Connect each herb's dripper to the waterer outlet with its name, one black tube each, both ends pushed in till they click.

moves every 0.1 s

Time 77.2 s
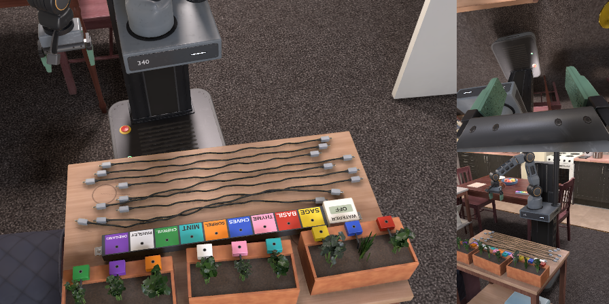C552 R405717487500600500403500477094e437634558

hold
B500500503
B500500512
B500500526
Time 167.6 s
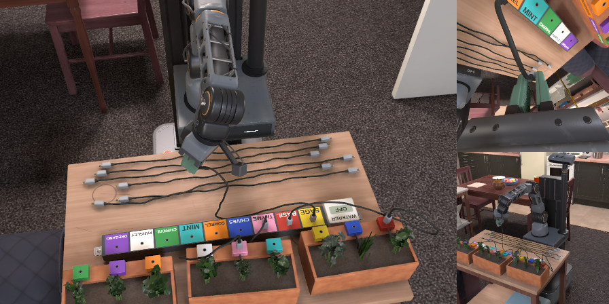C552 R484728416466594495448477418012e490680503

R546486496490509486500
R546487495491509485500
R546489494491509485500
R547491493490509486500
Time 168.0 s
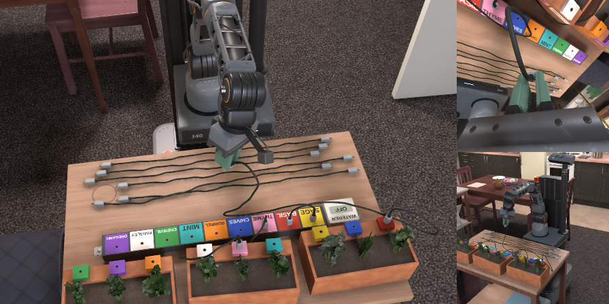C552 R503723414484598485433478429012e493679504

R547494492490509486500
R547495491491509486500
R547498489491509485500
R547501488490509485500
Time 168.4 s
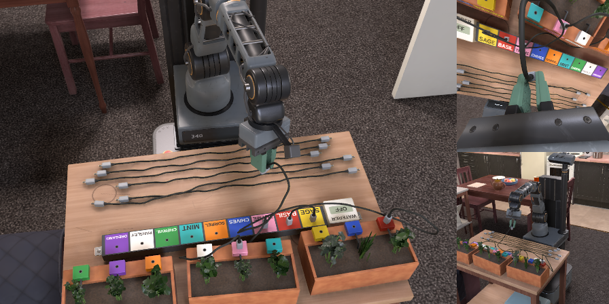C552 R523721410501596473421484441012e496680504

R546505487490508485500
R545510485490508486500
R543517483490509486500
R539522481490509486500
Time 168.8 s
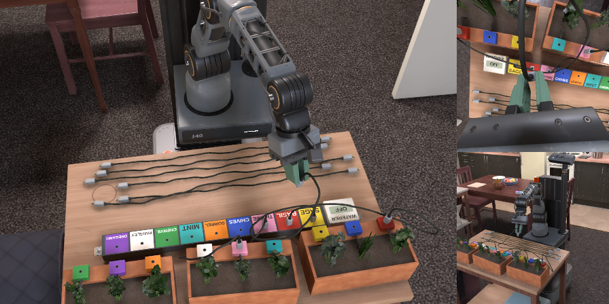C552 R542726403515590459412494454012e499681502

R533527480492507488500
R527530480494505491500
R519530482496503495500
R511527485
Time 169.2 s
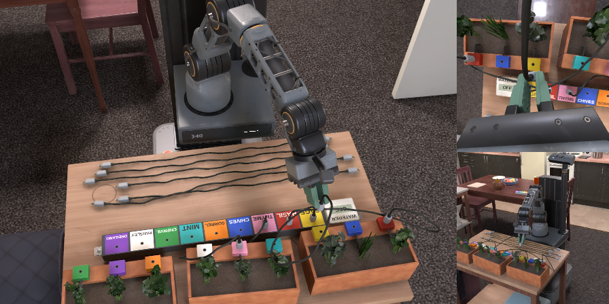C552 R551736396522585451408500460012e504684497

R506521489
R504515492
R502507496
hold
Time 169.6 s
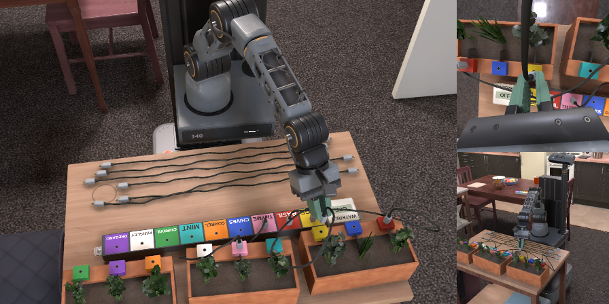C552 R553743393522584451408500460012e506687493

hold
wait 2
R501506499
R501512498499500499500
R501515498
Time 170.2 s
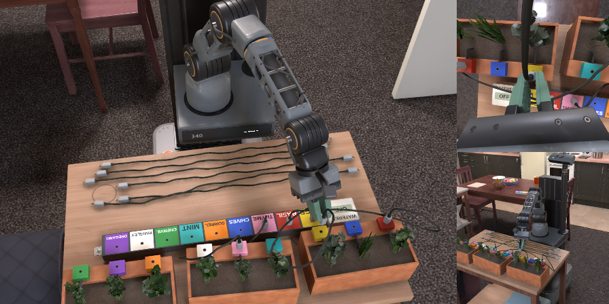C552 R554745392522584450408500460012e506687493

R501514499
R501512500
R501509500
R500506500
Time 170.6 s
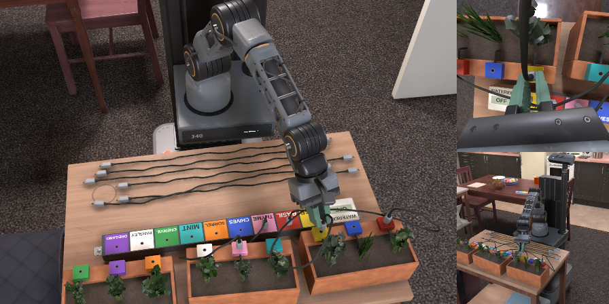C552 R554750392522584450408500460012e506688492

R500506500
R500505500
R499505500
R499507500501500501500
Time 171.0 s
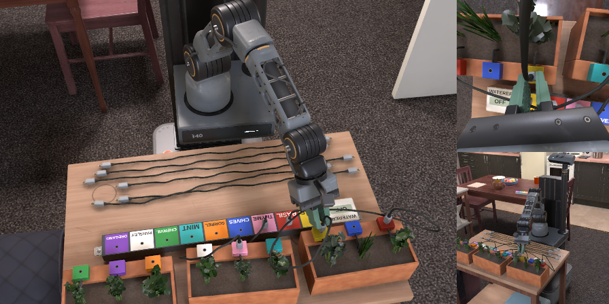C552 R554752392523583449408501460012e507688491

R499509500502500501500
R499510501
R499510501503500501500
R499511501
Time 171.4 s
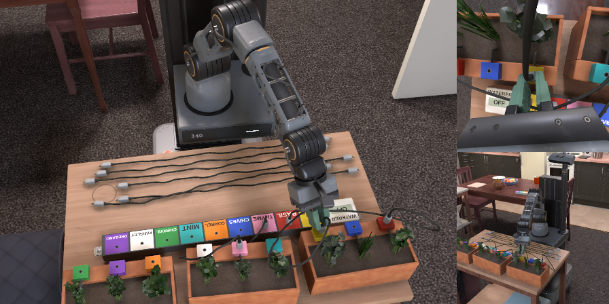C552 R554753392523583450408501460012e507689491

R499510501503500502500
R499509501
R499510501
hold
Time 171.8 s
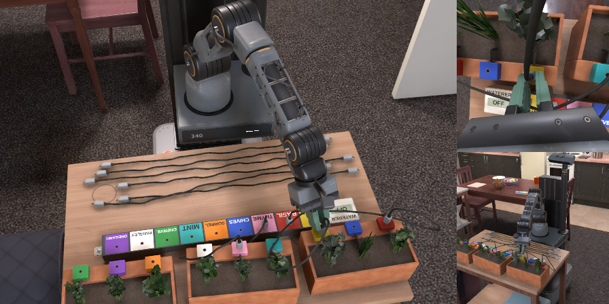C552 R554754392522584450408500460012e507689491

hold
hold
R499506500502500501500
R500503500501500500500
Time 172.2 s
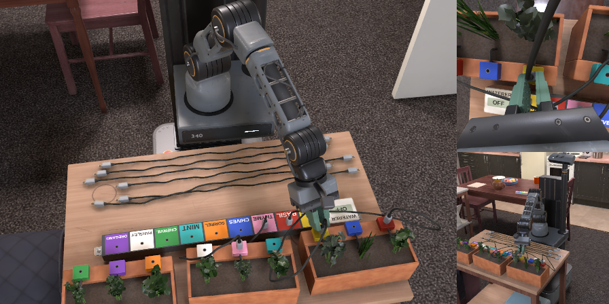C552 R554754392522584450408500460012e507689491

R500501500500500500500
R500499500
R500500500
R500501500
hold
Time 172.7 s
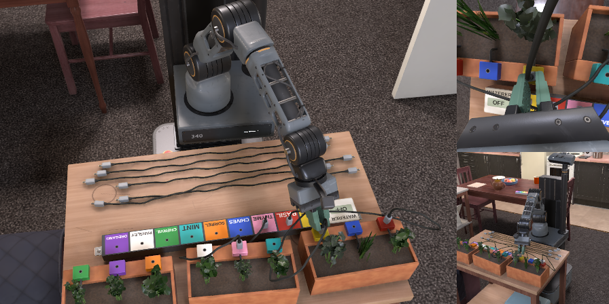C552 R554754392522583450408500460012e507689491

hold
R500501500500500500512
hold
hold
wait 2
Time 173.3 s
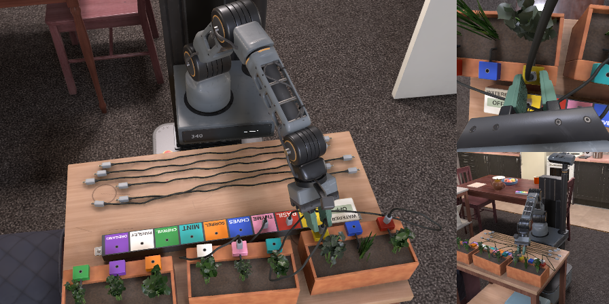C552 R554754392522584450408500460024e507689491

hold
R499496502
R497489505
R494481510
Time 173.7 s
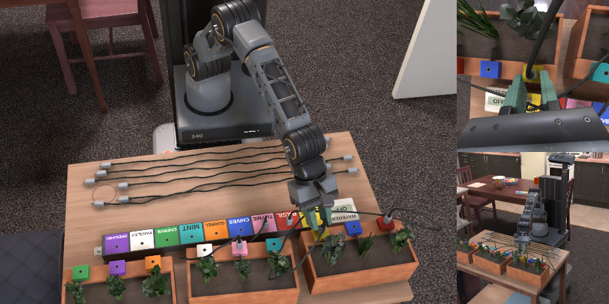C552 R554753393522583450408500460024e506688492

R491475513
R488469517502499502500
R483463519504497505500
R478461521506494509500
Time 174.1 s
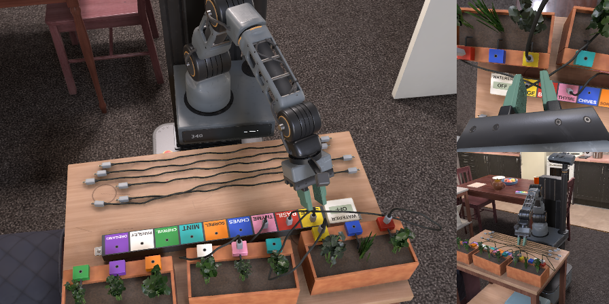C552 R549740400521585452409498458024e502683499

R472462521508492512500
R467466519509491514500
R462472518510491515500
R457479516510491515500
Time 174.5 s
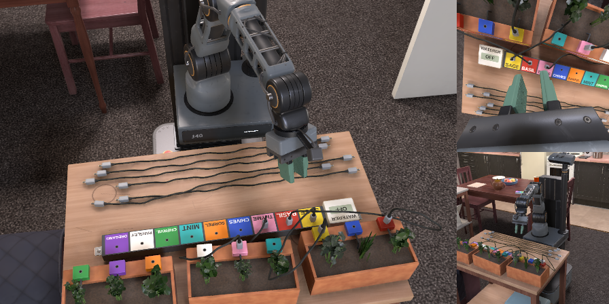C552 R536725408509593465416488446024e498680504

R453485513510491515500
R451492510510491515500
R450498508510491515500
R449502507510491515500
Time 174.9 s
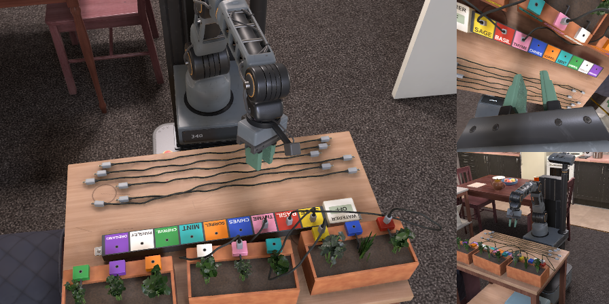C552 R516721413494597478427480434024e495679505

R449505506510491515500
R449507506510491516500
R450509506510491516500
R450512506510491515500
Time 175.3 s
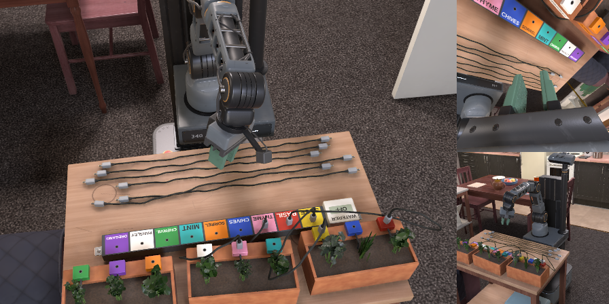C552 R496724416475596490441477422024e492679504

R450514506510491515500
R451515506510491515500
R451516506510491515500
R452519505510491515500
